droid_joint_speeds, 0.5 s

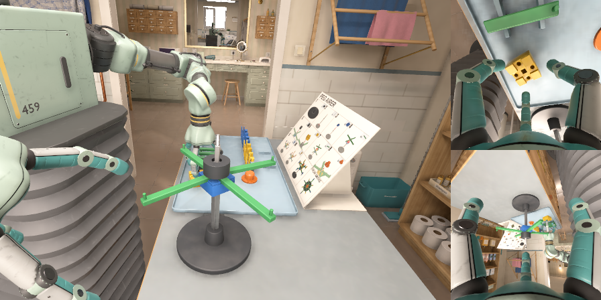R joints 79 81 -66 136 -94 78 80, 349 -233 268, 18 55 -82, -70 65 29, 142, tips 0 -82 147, 71 41 146, -71 41 146. L joints 64 67 -86 136 -143 101 71, 318 291 63, 0 0 -100, 85 53 0, 78, tips 0 47 146, 40 -24 146, -40 -23 146. Torso joints 427. Base. Camera 552 -400 471, -19 88 -43, 97 24 5

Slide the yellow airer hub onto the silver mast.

[0.00, 0.00, 0.00, 0.00, 0.00, 0.00, 0.00, 0.00, 0.000, 0.000, 0.000, 0.000, 0.000, 0.000, 0.000, 0.000, 0.000, -0.02, -0.02, -0.01, -0.01, -0.03, -0.02, 0.02, 0.45, 0.000, 0.000, 0.000, 0.000, 0.000, 0.000, 0.000, 0.000, 0.000, 0.000, 0.000, 0.000, 0.000]
